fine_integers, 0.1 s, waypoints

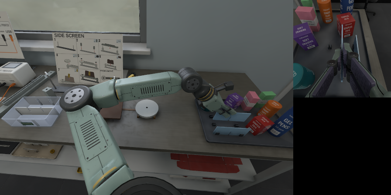R 575 -334 103, -6 -78 -62, -100 7 0, 2. Base. Head 0 44. Camera 238 0 509, 72 0 -69, 0 -100 0
57540,-33435,10268,16096,-17295,7805,217,0,0,0,8,7664

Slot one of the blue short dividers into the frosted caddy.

57638,-31436,14468,16122,-17269,7828,1,13,52,0,53,7655
